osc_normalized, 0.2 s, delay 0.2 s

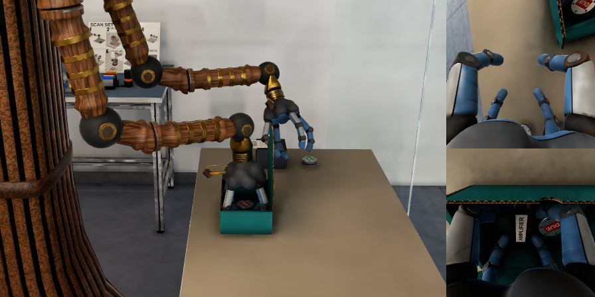R 548 -19 825, 9 0 -100, 70 71 6, 75, tips 0 -48 177, 50 3 177, 3 48 178, -48 -3 178. L 700 219 942, 30 -55 -78, -89 -47 -1, 100, tips 0 60 179, 60 0 179, 0 -60 179, -59 0 179. Base. Camera 518 -1684 1702, -3 93 -37, 100 3 0

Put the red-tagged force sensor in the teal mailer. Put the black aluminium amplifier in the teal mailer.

[0.005, -0.002, -0.014, 0.000, 0.000, 0.000, 0.23, 0.000, 0.000, 0.000, 0.000, 0.000, 0.000, 0.000, 0.000, 0.000, 0.000, 0.000, 0.000, -0.037, -0.018, 0.002, 0.000, 0.000, 0.000, -0.03, 0.000, 0.000, 0.000, 0.000, 0.000, 0.000, 0.000, 0.000, 0.000, 0.000, 0.000, 0.000, 0.000, 0.000, 0.000]
